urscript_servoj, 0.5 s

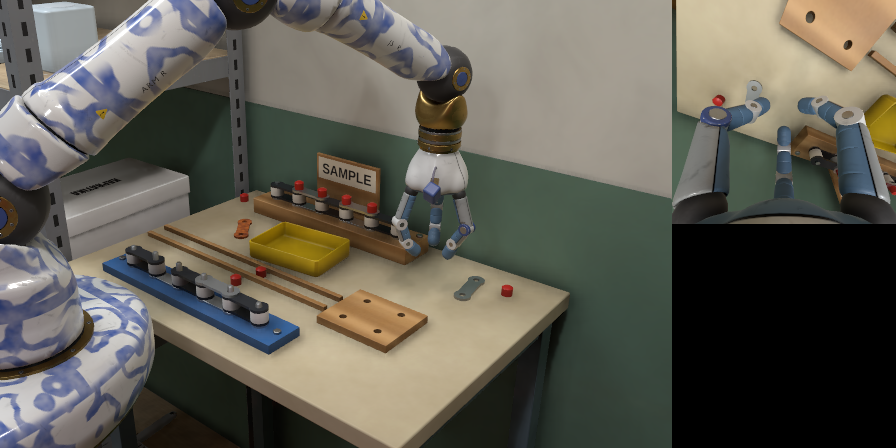R joints 28 47 10 74 -8 60 -105, 585 -215 80, 0 1 -100, 4 100 1, 37, tips 0 -27 147, 23 13 146, -23 13 147. Torso joints 516. Base. Camera -257 -718 536, 71 58 -40, 63 -77 0
servoj([0.4925, 0.8157, 0.1700, 1.2866, -0.1336, 1.0510, -1.8354])
rq_move(188)
set_thumb([0.000, -0.027, 0.147])
set_index([0.023, 0.013, 0.146])
set_middle([-0.023, 0.013, 0.147])
set_torso([0.516])
set_base([0.000, 0.000, 0.0000])

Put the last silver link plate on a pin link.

servoj([0.5103, 1.0257, 0.2006, 0.9452, -0.1759, 1.1706, -2.0322])
set_thumb([0.000, -0.026, 0.146])
set_index([0.023, 0.014, 0.146])
set_base([0.000, 0.000, 0.0003])
